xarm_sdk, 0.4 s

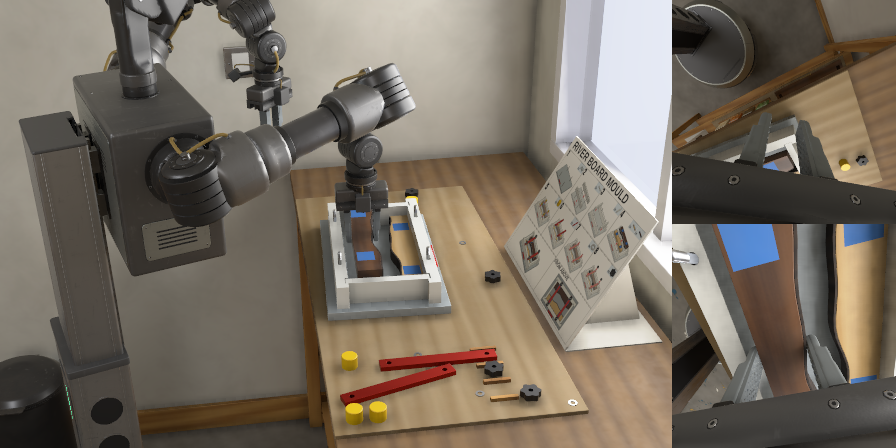R 491 18 971, 0 0 -100, 94 -35 0, 48. L 396 292 1136, 0 0 -100, 85 53 0, 29. Base. Camera -255 -1592 1904, 35 82 -45, 91 -41 -4
right.set_servo_cartesian([491.4, 18.4, 971.5, -179.9, -0.2, 69.3])
right.set_gripper_position(368)
left.set_servo_cartesian([396.4, 292.2, 1135.6, -179.9, 0.1, 121.9])
left.set_gripper_position(222)
base.move(0.0, 0.0, 0.0)

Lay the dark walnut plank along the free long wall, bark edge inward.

right.set_servo_cartesian([491.0, 18.6, 949.4, -180.0, -0.2, 69.3])
right.set_gripper_position(291)
left.set_servo_cartesian([396.0, 292.3, 1135.7, -179.9, 0.1, 121.9])
